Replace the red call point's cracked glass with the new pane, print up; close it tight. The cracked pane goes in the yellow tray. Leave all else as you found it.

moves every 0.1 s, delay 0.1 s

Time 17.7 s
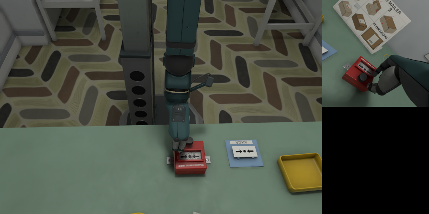C553 R510656334500600500493500400012t515528624i516566625m506544574e509517379

hold
hold
R509499515500498500500
R520499528500495500500
R531500524500493500500
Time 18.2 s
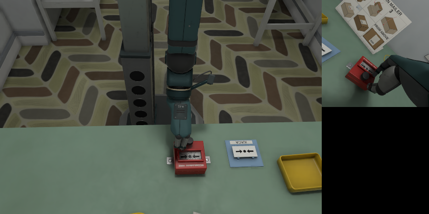C553 R512656338500600500495500400013t515527624i516566625m506544574e510516379

R535501509500492500500
R528502492501494500500i502488499
R512501477i502486499
R488499470500503500500i500496500
R470499475500507500500i499500500
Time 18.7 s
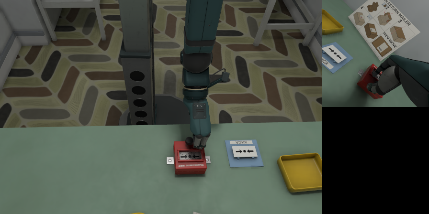C553 R522656335500600500504500400012t515527624i516565625m506544574e517516379

R467499493500507500500
R473500509500506500500t493506499i500501500
R489500522499502500500t487512499
R511501530500497500500t492508499
R530500524500493501500t496502500
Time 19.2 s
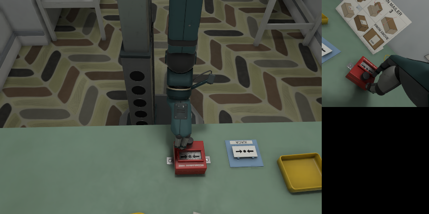C553 R512656338501600500495500400013t518527624i515566625m506544574e510516379

R536500509500491501500
R529501491i502489499
R513501477i502485498
R489499471500503500500i500495499
R471500476500507500500i500499500
